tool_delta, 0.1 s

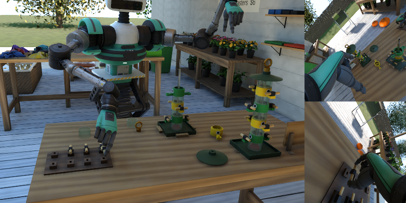R -162 482 910, -28 96 -8, 27 -1 -96, 38, tips 15 10 125, 15 83 126, 7 44 68, -10 40 60, -21 41 55. L 368 66 1342, 0 100 -1, -7 0 100, 72, tips 15 12 123, 15 -106 124, 6 -43 74, -10 -40 66, -21 -39 60. Base. Camera 546, 1 31 95, 100 -3 0

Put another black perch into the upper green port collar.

R521500454500500500485t500507500i500493500m500500497r500501498l500500499 L500500500500500500499t500500500i500500500m500500500r500500500l500500500 B500500500
